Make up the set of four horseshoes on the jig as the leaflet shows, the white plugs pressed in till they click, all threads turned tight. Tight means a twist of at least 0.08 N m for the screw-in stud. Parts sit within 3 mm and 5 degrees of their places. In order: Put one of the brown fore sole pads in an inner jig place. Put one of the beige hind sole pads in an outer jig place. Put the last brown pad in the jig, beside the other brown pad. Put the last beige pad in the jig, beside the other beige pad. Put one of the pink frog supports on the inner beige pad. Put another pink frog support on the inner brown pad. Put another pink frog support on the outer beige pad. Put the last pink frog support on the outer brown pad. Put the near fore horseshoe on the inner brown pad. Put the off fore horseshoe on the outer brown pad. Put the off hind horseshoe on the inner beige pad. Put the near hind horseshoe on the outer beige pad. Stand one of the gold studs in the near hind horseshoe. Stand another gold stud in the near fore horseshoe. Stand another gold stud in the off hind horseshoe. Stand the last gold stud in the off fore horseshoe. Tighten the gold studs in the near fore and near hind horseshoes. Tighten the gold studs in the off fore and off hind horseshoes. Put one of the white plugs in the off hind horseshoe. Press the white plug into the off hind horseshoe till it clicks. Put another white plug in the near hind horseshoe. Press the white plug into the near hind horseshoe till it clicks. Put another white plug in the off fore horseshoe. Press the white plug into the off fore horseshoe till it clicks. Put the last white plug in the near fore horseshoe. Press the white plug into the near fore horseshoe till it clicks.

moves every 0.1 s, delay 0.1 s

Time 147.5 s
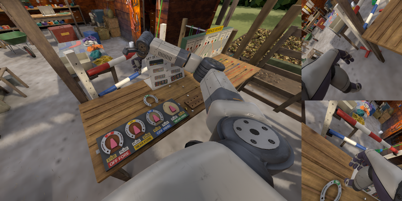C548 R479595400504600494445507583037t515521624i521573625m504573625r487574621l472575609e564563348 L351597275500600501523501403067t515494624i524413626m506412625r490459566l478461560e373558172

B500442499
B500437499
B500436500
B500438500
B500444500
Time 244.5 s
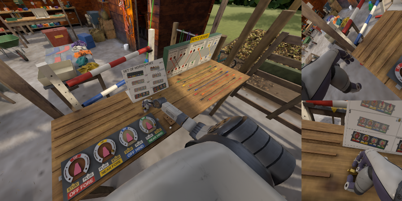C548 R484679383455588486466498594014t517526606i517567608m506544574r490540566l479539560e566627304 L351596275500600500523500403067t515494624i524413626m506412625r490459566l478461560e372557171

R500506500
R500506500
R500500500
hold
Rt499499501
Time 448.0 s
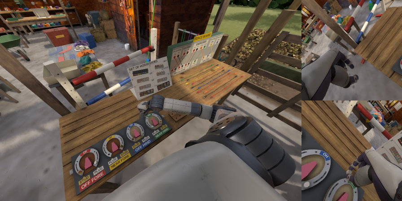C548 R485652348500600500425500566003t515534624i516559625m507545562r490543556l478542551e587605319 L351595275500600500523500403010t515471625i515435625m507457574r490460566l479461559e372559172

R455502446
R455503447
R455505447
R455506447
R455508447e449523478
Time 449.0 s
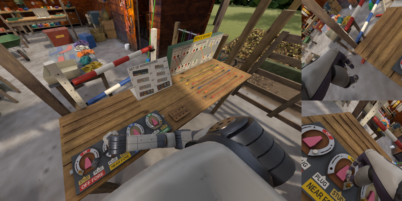C548 R443659298500600500425500566003t515534624i516559625m507545562r490543556l478542551e542632300 L351596275500600500523500403010t515471625i515435625m507457574r490460566l479461559e372559172

R485517481
R492514490
R497509497
hold
hold
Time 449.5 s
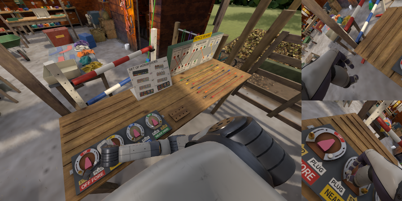C548 R437666291500600500425500566003t515534624i516559625m507545562r490543556l478542551e535634293 L351596275500600500523500403010t515471625i515435625m507457574r490460566l479461559e372559172

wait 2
R500502500
R500504500
R500505500
R500504501
R500504501
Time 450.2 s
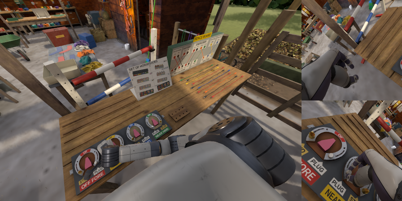C548 R437667291500600500425500566003t515534624i516559625m507545562r490543556l478542551e536634293 L351596275500600500523500403010t515471625i515435625m507457574r490460566l479461559e372559172

R500503500
R500502500
hold
hold
Rt501505499i501494498
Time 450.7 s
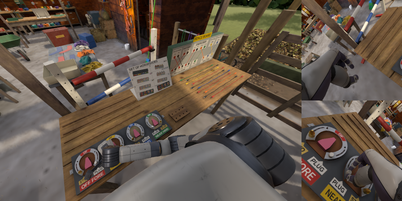C548 R437668291500600500425500566003t515534624i516559625m507545562r490543556l478542551e536634293 L351596275500600500523500403010t515471625i515435625m507457574r490460566l479461559e372559172

Rt500502499i500498499
Rt500499500i500501500
Rt500497500i500503500
Rt500496500i500504500
hold
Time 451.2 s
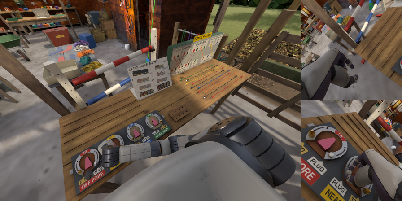C548 R437668291500600500425500566008t515530624i516562625m507545562r490543556l478542551e536634293 L351596275500600500523500403010t515471625i515435625m507457574r490460566l479461559e372559172

Rt500499500i499503500m500500502r500499502l500499501
Rm500499507r500498506l501498505
R500499500m500499505r500499505l500498504
R500495499m499499507r500499503l501498504
R500492499m499501504r500498504l501499504
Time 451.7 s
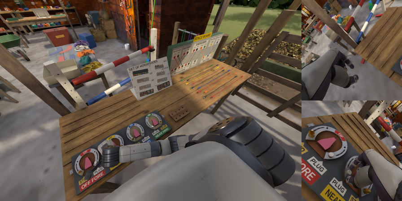C548 R437668291500600500425500566010t515529624i515565625m507544568r490541561l478540555e536634293 L351596275500600500523500403010t515471625i515435625m507457574r490460566l479461559e372559172

R499490500501500500500l501499504
R500492500m500500502l500500503
Rm500500502r500500502
hold
R500500500m500500502r500501501
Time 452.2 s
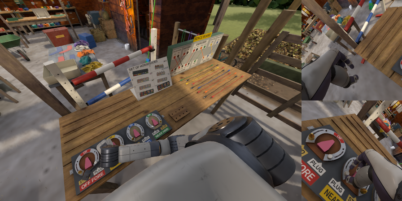C548 R437664291500600501425499566010t515529624i515565625m506544573r490539565l478539559e535634293 L351596275500600500523500403010t515471625i515435625m507457574r490460566l479461559e372559172

Rt500505500i501495500m500499502r500501501
hold
Rt500505500i501495500
Rt500504500i500495500
Rt500504500i500495500
Rt500504500i500495500
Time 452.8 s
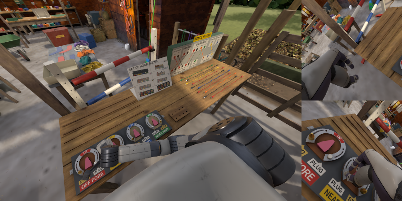C548 R437664291500600501425499566000t515536624i516557626m506543574r490540566l478539559e535634293 L351596275500600500523500403010t515471625i515435625m507457574r490460566l479461559e372559172

Rt500504500i501494500
Rt500504500i501495500
Rt500505500
Rt500504499i501494498
Rt501513495i502485494m500500498r500500498l501500499
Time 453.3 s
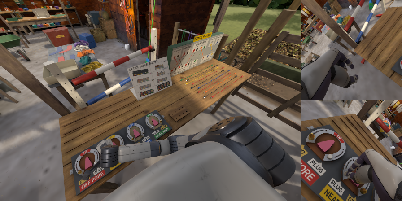C548 R437664291500600501425499566000t515540625i517552626m506543574r490540566l478539559e535634293 L351596275500600500523500403010t515471625i515435625m507457574r490460566l479461559e372559172

Rt500506498i501493498m500500497r500500497l501501497
Rt500505498m500500497
Rm500500497r500500497l500500497
R500503500t501504498i501495498m500500497r500500497l500500498
R500506500m500500497r500501498
R500508500l500501499
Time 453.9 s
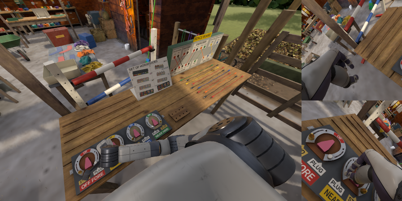C548 R436665291500600501425499566000t515540624i517550625m506544570r490540562l479540556e535634293 L351596275500600500523500403010t515471625i515435625m507457574r490460566l479461559e372559172

R500507500t500505499i500499500m500500501r500501501l500500501
R500508500t500510497i501494498
R501511500
R501514500t501510497
R501516500t501510497i501492497
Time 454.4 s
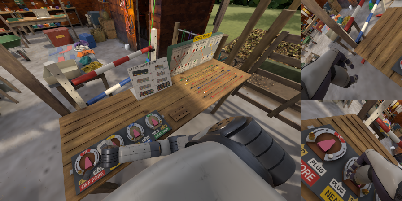C548 R436666291499600501425498566000t515539624i517550625m506543570r490541562l478540556e535634293 L351596275500600500523500403010t515471625i515435625m507457574r490460566l479461559e372559172

hold
hold
hold
R501498501
R503481503500500499500t501501499i500502500m500500501r500499501l501500501
R509466512t501482501i499520502m500500503r500500502l500500502
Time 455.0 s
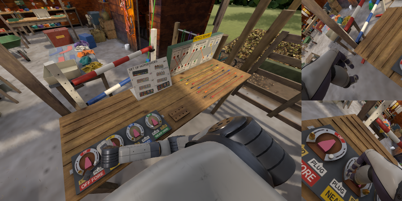C548 R436666291500600501425499566000t514540624i517550625m506544570r490541562l478540556e535634293 L351596275500600500523500403010t515471625i515435625m507457574r490460566l479461559e372559172

R518458522500499501500t501471500i498532500m500500504l500499503e510493521
R529458532t500472500i498530499r500500502l500500502e519490529
R535459539500498500500
R538461544r500499502l500500501
R538462546i500502500
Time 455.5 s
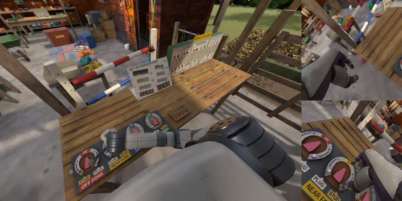C548 R447646304498600501424498564038t515510624i515583625m506543574r490541565l479539559e544630305 L351595275500600500523500403010t515471625i515435625m507457574r490460566l479461559e372559172

R539464546499499499500
R540464545
R541465546500499499500
R540466547e537473526
R541467547500499500500
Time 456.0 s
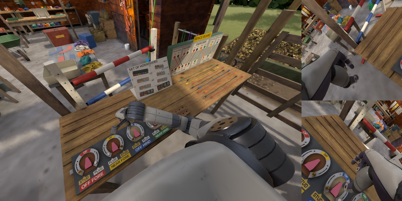C548 R465630324499600500423499563040t515509624i515584625m506543574r490540566l478539560e557622315 L351596275500600500523500403010t515471625i515435625m507457574r490460566l479461559e372559172

R541467547500499500500
R541468547
R541469547500499499500
R542469548
R542470548
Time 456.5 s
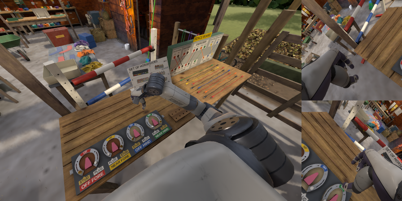C548 R487613349500600500422499562040t515509624i515584625m506543574r490540566l478539560e579605325 L351596275500600500523500403010t515471625i515435625m507457574r490460566l479461559e372559172

R542471548500499500500
R542471549
R541473548500499499500e517478504
R539475545500499499500
R534481539500498500500
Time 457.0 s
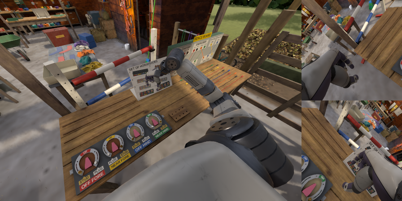C548 R505601371500600500421500561040t515509624i515584625m506543574r490540566l478539560e589594327 L351596275500600500523500403010t515471625i515435625m507457574r490460566l479461559e372559172

R528486532
R519493522500499500500
R512498514
R506501507500500499500
hold
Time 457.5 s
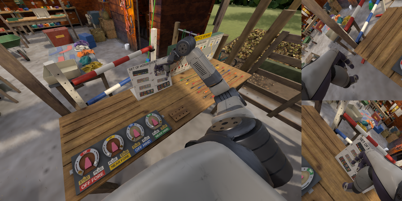C548 R518595385500600500419500559040t515509624i515584625m506543574r490540566l478539560e592588328 L351596275500600500523500403010t515471625i515435625m507457574r490460566l479461559e372559172

hold
hold
hold
hold
hold
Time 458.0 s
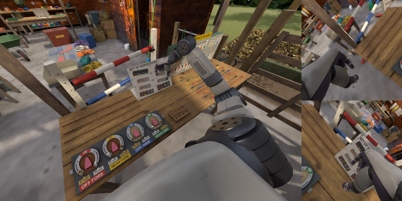C548 R518595385500600500420500559040t515509624i515584625m506543574r490540566l478539560e592588328 L351596275500600500523500403010t515471625i515435625m507457574r490460566l479461559e372559172

hold
hold
hold
hold
hold
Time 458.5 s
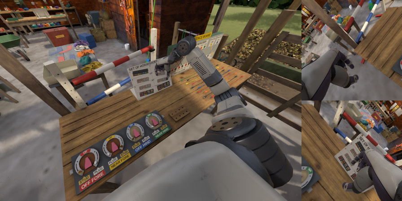C548 R518595385501600500420500559040t515509624i515584625m506543574r490540566l478539560e592588328 L351596275500600500523500403010t515471625i515435625m507457574r490460566l479461559e372559172

done
